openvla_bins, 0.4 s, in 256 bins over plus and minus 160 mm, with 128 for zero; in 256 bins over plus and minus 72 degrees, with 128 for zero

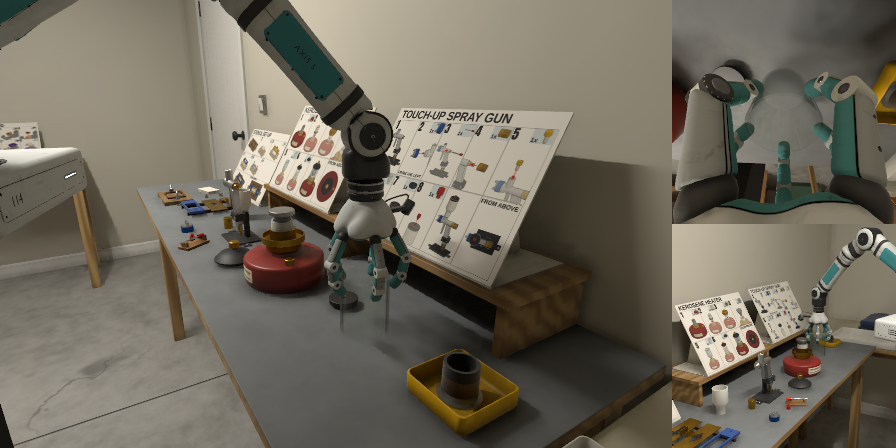R 51 99 714, 1 95 30, -34 29 -90, 84, tips 0 -50 146, 48 -15 146, 29 40 147, -29 40 147, -47 -15 147. Camera 402, -1 -95 -30

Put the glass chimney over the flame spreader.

128 123 127 128 128 128 108 128 136 126 117 131 125 121 119 125 135 119 125 138 131 125
